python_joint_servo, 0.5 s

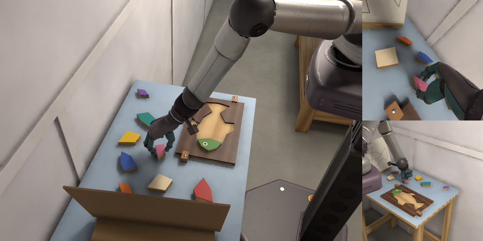R joints -41 77 -20 90 -31 -28 42, 540 261 27, 0 0 -100, 83 56 0, 26, tips 15 28 124, 23 69 125, 7 69 125, -10 40 58, -21 40 53. Torso joints 880. Base. Camera 204 923 909, 26 -66 -71, -92 -38 1
arm.servo_j([-0.719, 1.341, -0.353, 1.571, -0.548, -0.490, 0.739])
arm.gripper.move(0.026)
arm.move_thumb(0.015, 0.028, 0.124)
arm.move_index(0.023, 0.069, 0.125)
arm.move_middle(0.007, 0.069, 0.125)
arm.move_ring(-0.010, 0.040, 0.058)
arm.move_little(-0.021, 0.040, 0.053)
torso.move(0.880)
base.move(0.000, 0.000, 0.000)

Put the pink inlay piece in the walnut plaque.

arm.servo_j([-0.771, 1.194, -0.427, 1.894, -0.449, -0.633, 0.685])
arm.gripper.move(0.011)
arm.move_thumb(0.016, 0.042, 0.120)
arm.move_index(0.022, 0.060, 0.123)
arm.move_middle(0.006, 0.061, 0.122)
arm.move_ring(-0.011, 0.042, 0.057)
arm.move_little(-0.021, 0.040, 0.052)
